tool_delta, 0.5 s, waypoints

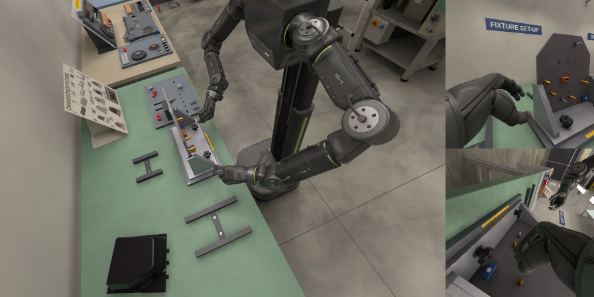R -191 715 666, -83 47 -29, 35 5 -94, 0, tips 21 40 71, 14 44 106, 5 37 67, -8 34 60, -20 32 56. L -75 666 378, -56 62 56, 83 46 32, 30, tips 12 -18 104, 20 -61 106, 5 -61 106, -8 -34 55, -18 -33 50. Base. Camera 1701, -9 82 57, 99 11 0

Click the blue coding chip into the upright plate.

R504492515506494502501t497496497i500496499m500500496r500500496l502500494 L500500500500500500501t500500499r500500499l500500500 B500500500
